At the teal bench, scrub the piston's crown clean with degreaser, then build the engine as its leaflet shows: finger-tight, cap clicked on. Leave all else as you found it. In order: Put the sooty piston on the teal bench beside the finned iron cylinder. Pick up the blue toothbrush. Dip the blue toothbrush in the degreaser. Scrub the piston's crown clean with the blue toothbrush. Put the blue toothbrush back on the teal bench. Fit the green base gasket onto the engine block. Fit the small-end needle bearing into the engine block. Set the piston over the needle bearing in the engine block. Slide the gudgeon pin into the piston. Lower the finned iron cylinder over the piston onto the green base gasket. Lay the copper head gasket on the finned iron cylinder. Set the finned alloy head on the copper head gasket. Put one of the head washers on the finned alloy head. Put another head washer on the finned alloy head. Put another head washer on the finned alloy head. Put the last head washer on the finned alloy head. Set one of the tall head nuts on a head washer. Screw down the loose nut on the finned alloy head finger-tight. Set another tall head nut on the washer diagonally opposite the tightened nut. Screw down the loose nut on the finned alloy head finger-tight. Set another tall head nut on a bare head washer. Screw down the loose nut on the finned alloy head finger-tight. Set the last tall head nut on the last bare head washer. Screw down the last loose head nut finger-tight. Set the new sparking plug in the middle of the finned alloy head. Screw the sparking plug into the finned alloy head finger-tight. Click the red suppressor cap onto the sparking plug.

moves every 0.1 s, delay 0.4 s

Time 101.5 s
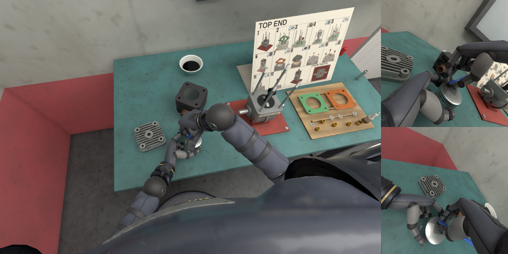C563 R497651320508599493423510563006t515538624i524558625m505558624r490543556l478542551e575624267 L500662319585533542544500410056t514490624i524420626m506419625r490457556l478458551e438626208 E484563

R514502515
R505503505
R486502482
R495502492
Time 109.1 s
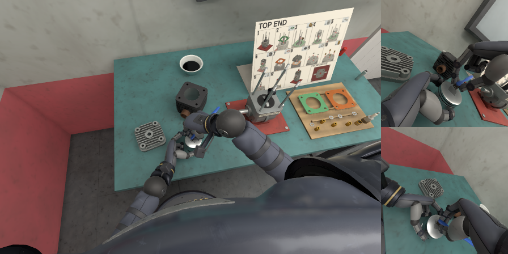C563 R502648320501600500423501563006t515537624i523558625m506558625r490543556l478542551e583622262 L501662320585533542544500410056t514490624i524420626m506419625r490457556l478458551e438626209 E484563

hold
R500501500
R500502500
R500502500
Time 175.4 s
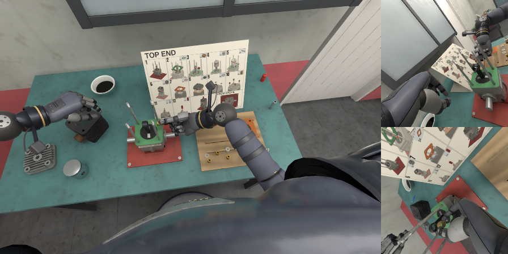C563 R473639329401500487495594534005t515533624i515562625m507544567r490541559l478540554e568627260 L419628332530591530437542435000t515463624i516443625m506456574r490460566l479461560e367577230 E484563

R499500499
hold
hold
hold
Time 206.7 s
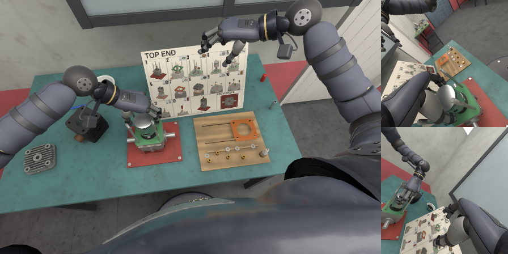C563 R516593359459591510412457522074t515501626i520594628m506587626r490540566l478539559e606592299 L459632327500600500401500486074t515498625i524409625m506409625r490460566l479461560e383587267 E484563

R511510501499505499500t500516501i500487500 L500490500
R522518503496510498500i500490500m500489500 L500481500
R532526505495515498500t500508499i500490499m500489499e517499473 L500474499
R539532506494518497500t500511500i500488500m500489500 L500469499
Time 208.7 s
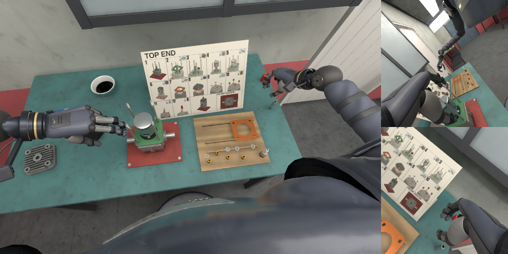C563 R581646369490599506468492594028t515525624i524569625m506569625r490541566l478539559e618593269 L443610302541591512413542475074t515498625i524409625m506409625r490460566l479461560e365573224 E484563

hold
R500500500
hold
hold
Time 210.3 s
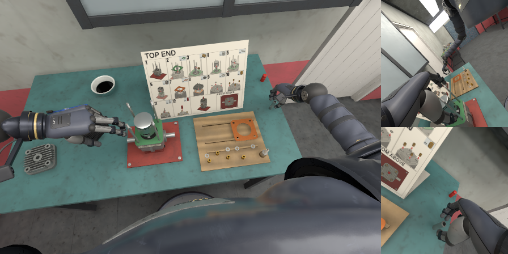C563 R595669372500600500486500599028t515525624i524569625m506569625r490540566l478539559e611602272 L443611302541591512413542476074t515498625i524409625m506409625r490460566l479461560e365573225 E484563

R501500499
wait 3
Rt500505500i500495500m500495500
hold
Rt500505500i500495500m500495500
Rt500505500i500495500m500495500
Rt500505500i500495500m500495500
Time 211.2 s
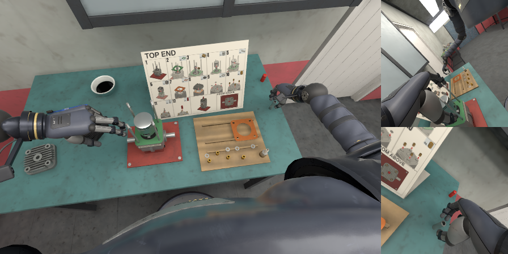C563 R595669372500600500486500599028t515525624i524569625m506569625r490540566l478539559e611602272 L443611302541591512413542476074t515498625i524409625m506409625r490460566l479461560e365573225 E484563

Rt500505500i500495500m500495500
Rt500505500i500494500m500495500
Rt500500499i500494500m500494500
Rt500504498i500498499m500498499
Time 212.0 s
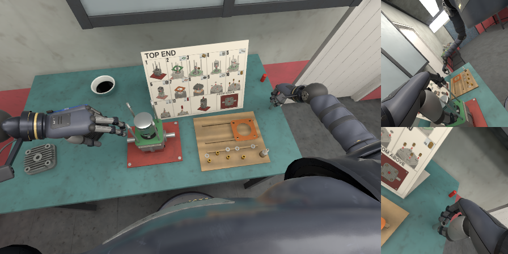C563 R595669372500600500486500599008t515534625i524557626m506557626r490540566l478539559e611602272 L443611302541591512413542476074t515498625i524409625m506409625r490460566l479461560e365573225 E484563

Rt501510497r500500497
Rr500500497l500501498
R500498500r500500497l500500498
R500496500
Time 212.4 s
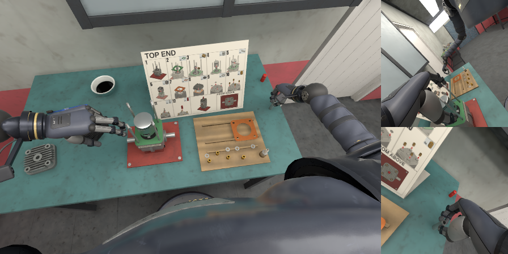C563 R595669372500600500486500599007t515537624i524558625m507558625r490540563l479539557e611602271 L443611302541591512413542476074t515498625i524409625m506409625r490460566l479461560e365573225 E484563

R500493500r500501497l500501498
R500489500
R497486499499501502500
R491484496497503505500
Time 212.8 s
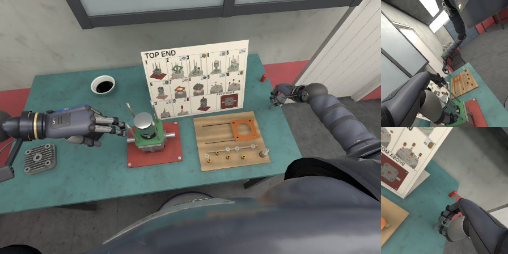C563 R595669372500600500486500599006t515536624i524558625m506557625r490540560l479540554e611601271 L443611302541591512413542476074t515498625i524409625m506409625r490460566l479461560e365573225 E484563

R481485493495507509500r500501499l500501499
R469486488492510515500
R459488484489513521500
R453489481486515524500t500510497i498493498r499501499e486516494
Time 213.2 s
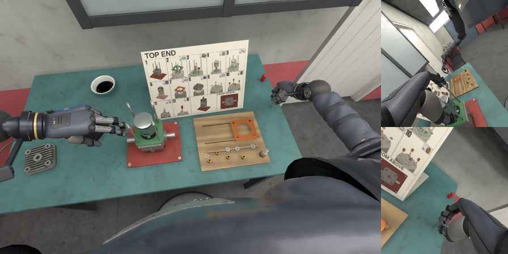C563 R594665372499600500487500599006t515536624i524558625m506557625r490541557l479540552e612600271 L443611302541591512413542476074t515498625i524409625m506409625r490460566l479461560e365573225 E484563

R450489480485516524500
R449490480484516523500
R449490480482515522500
R448490480481515521500
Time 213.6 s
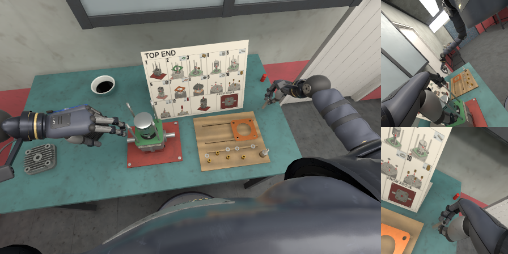C563 R581659366477597490500510600006t515536624i524558625m505557625r490542557l478541551e611602269 L443611302541591512413542476074t515498625i524409625m506409625r490460566l479461560e365573225 E484563

R448491480480514520500
R448491479480514520500
R448491479480514519500
R448491478480514519500
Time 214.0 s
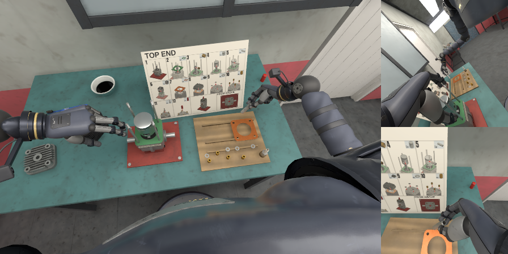C563 R558654357443579479515536592006t515536624i524557625m505557625r490542556l478542551e603609267 L443611302541591512413542476074t515498625i524409625m506409625r490460566l479461560e365573225 E484563

R447491478479513518500
R447491478479512517500
R447491479478510515500
R447491478477509514500
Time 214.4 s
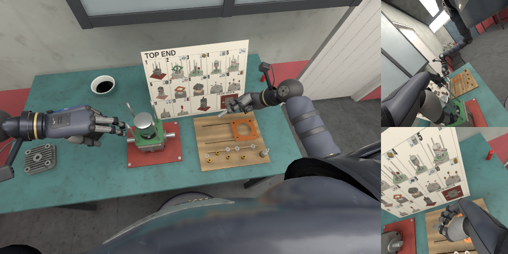C563 R535649348418552474518565573006t515536624i524557625m505557625r490542556l478542551e593617265 L443611302541591512413542476074t515498625i524409625m506409625r490460566l479461560e365573225 E484563

R449491480479508512500
R454492482482506510500m501496499r500501500e476507495
R462494486487504507500e488503499
R470497491492503504500e495501502
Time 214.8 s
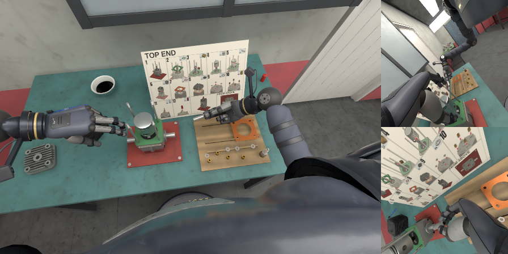C563 R511644339405522479510588546006t515536624i524557625m505557625r490542556l478542551e580623261 L443611302541591512413542476074t515498625i524409625m506409625r490460566l479461560e365573225 E484563

R478499495496501502500e499501504
R484500497499500501500e501500505
R488500498e501500504
R492500499
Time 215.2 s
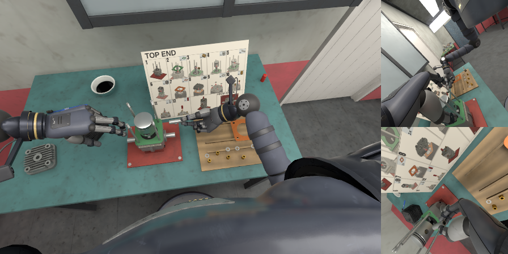C563 R491640332401503485500598520006t515536624i524557625m506558625r490543556l478542551e570627259 L443611302541591512413542476074t515498625i524409625m506409625r490460566l479461560e365573225 E484563

R496500499
hold
hold
hold
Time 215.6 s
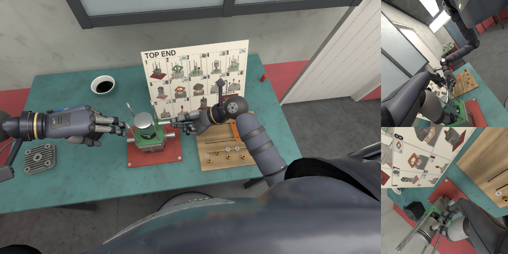C563 R483639330401500486498599517006t515536624i524557625m507558626r490543556l478542551e569627261 L443611302541591512413542475074t515498625i524409625m506409625r490460566l479461560e365573225 E484563

hold
Rt502510497m499495497
hold
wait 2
R500499501
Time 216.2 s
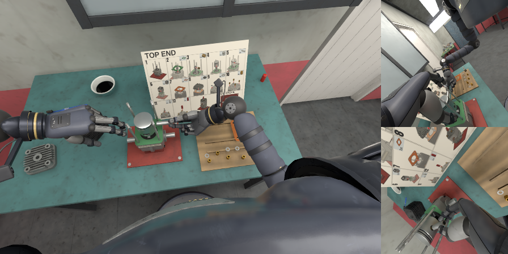C563 R482639330401500486498598517006t515536624i524557625m507558626r490543556l478542551e569627261 L443610302541591512413542476074t515498625i524409625m506409625r490460566l479461560e365573225 E484563

R499498501500500499500
R498498501
R498498501500499499500
R498498500500499499500
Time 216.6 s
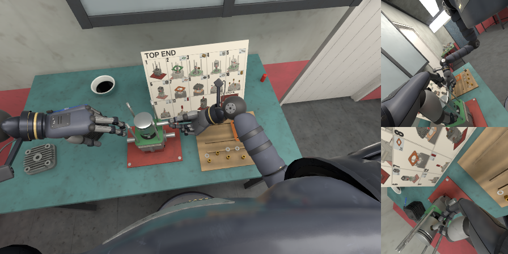C563 R482639330401500486498598517006t515536624i524557625m506557625r490543556l478542551e569627261 L443610302541591512413542476074t515498625i524409625m506409625r490460566l479461560e365573225 E484563

hold
hold
hold
R500500500
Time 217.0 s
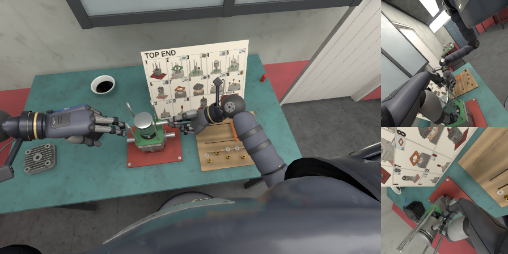C563 R482639330401502486499598517006t515536624i524557625m506557625r490543556l478542551e569627262 L443610302541591512413542476074t515498625i524409625m506409625r490460566l479461560e365573225 E484563

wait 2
R499500500500501500500
R498500499500501501500
R497500498500501501500
R497500499
R496500500
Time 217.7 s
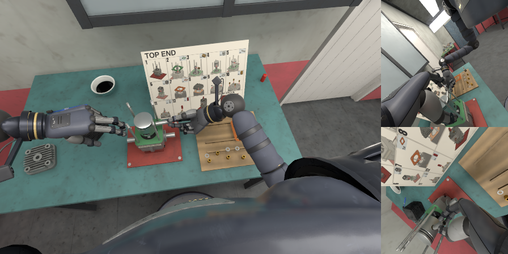C563 R481638330401502485500598517006t515536624i524557625m506557625r490543556l478542551e568627263 L443610302541591512413542476074t515498625i524409625m506409625r490460566l479461560e365573225 E484563

R495500500t501510497i498493497m501496499
R494500499e500500502
R493499498e503499504
R492499499e504499505
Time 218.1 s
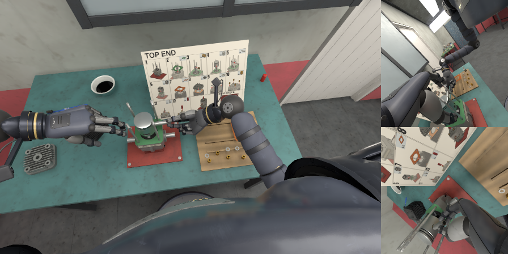C563 R480638330401502487499598517006t515536624i524557625m506557625r490543556l478542551e568627262 L443610302541591512413542476074t515498625i524409625m506409625r490460566l479461560e365573225 E484563

R492500499e503499505
R492500499e500500503
R492500499e496501502
R491499499e494501501
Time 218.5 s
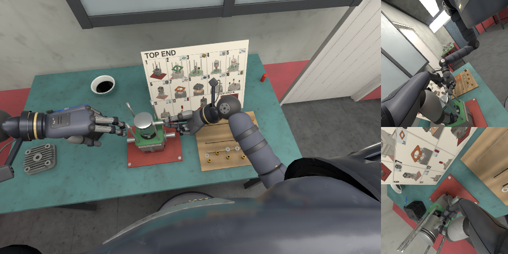C563 R478639329401502487499598517006t515536624i523557625m507558625r490543556l478542551e568627263 L443610302541591512413542476074t515498625i524409625m506409625r490460566l479461560e365573225 E484563

R491499499e495501501
R492500499e499500502
R495500499e502499504
R498500500e503499503
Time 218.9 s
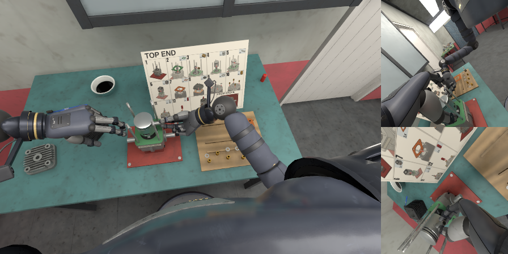C563 R474639329401502487499598517007t515536624i523557625m507558625r490543556l478542551e567627265 L443611302541591512413542475074t515498625i524409625m506409625r490460566l479461560e365573225 E484563

Re502500501
R500500500
hold
hold
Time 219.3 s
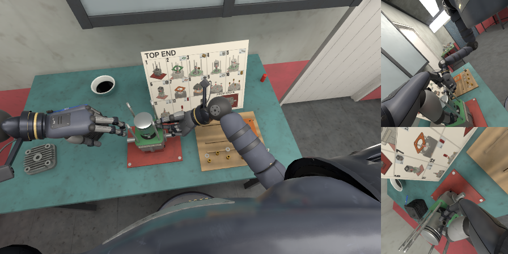C563 R471639328401502487499598517007t515536624i523557625m507558625r490543556l478542551e566627266 L443611302541591512413542476074t515498625i524409625m506409625r490460566l479461560e365573225 E484563

Rt500505499i499497499m500498499
Rt499500500i500499500m500499500
Rt500499500i500502500m500502500
Rt500498500i500503500m500503500
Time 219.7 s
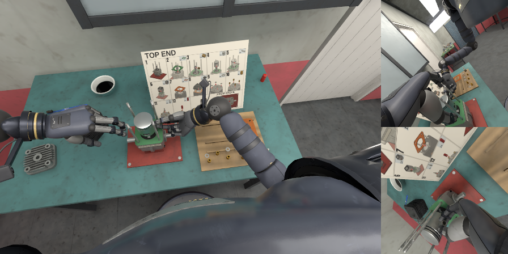C563 R471639328401502487499598517007t515536624i523557625m507558625r490543556l478542551e567627266 L443611302541591512413542476074t515498625i524409625m506409625r490460566l479461560e365573225 E484563

Rt500497500i500504500m500504500
Rt500495500i500505500m500505500r500499502l500499501
Rt500496500r500500504l501497503
Ri500502500r500499504l501498505
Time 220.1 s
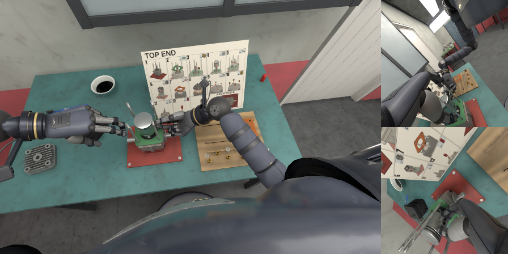C563 R471639328401502487499598517010t515534625i524559625m507559626r490543556l478542551e567627266 L443611302541591512413542476074t515498625i524409625m506409625r490460566l479461560e365573225 E484563

Rr500497504
Rr500498504l500500502
Rr500499505l500501503
Rr500501503
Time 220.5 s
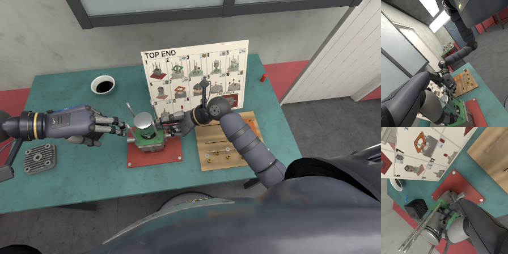C563 R471639328401502487499598517020t514529625i524564625m507564625r490542559l479539553e567627266 L443611302541591512413542476074t515498625i524409625m506409625r490460566l479461560e365573225 E484563

Rr500500502l500500502
Rl500500501
hold
R501500500l501500501
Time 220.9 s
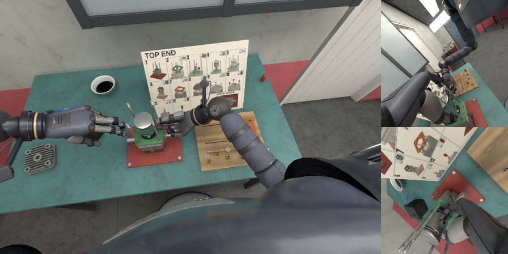C563 R471639328401502487499598517020t515529625i524564625m507565626r490540565l478540557e567627266 L443611302541591512413542476074t515498625i524409625m506409625r490460566l479461560e365573225 E484563

R503500500
R507500501
R512500502
R513499501
R511497499
R508494497
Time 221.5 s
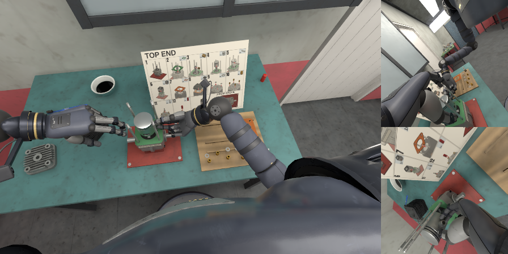C563 R472639328401501487499598517020t515529625i524564625m507565626r490540566l479539559e567627266 L443611302541591512413542476074t515498625i524409625m506409625r490460566l479461560e365573225 E484563

R505493496
R501493495
R498494496
R495496497
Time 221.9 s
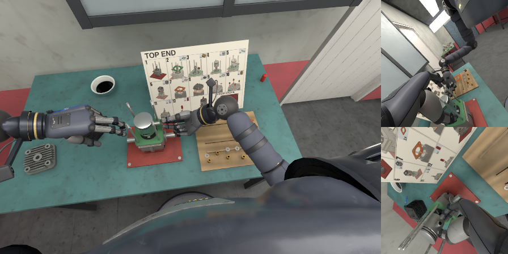C563 R476638329401501487499598517020t515529625i524564625m507565626r490540566l479539559e570626265 L443611302541591512413542476074t515498625i524409625m506409625r490460566l479461560e365573225 E484563

R493498498
R491499499
R491500499
R492500499
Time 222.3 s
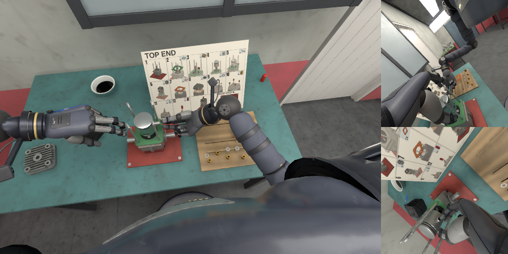C563 R477635327401502487499598517020t515529625i524564625m507565626r490540566l479539559e572626265 L443611302541591512413542476074t515498625i524409625m506409625r490460566l479461560e365573225 E484563

R492500498
R492500499
R494500499
R496500500
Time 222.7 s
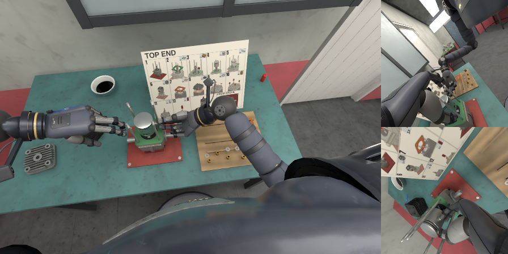C563 R473635326401502487499598517020t515529625i524564625m507565626r490540566l479539559e569626265 L443611302541591512413542476074t515498625i524409625m506409625r490460566l479461560e365573225 E484563

hold
R500500500
hold
hold
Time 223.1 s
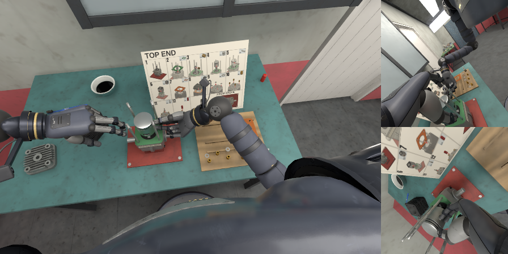C563 R470635326401502487499598517020t515529625i524564625m507565626r490540566l479539559e567627265 L443611302541591512413542476074t515498625i524409625m506409625r490460566l479461560e365573225 E484563

R504500500
R510500501
R518500502
R525500503
R526500504
R523500504
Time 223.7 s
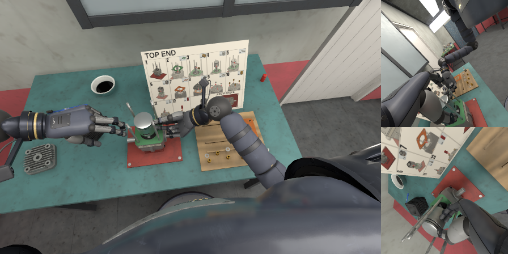C563 R471635326401502487499598517020t515529625i524564625m507565626r490540566l479539559e567627265 L443611302541591512413542476074t515498625i524409625m506409625r490460566l479461560e365573225 E484563

R517500502
R510500501
R505500501
hold
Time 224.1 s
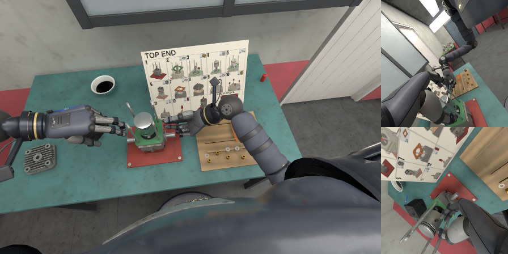C563 R480635327401502487499598517020t515529625i524564625m507565626r490540566l479539559e574625264 L443610302541591512413542476074t515498625i524409625m506409625r490460566l479461560e365573225 E484563

hold
hold
Rt500499500i500502501m499499499
Rt500490502i499512503m499492494
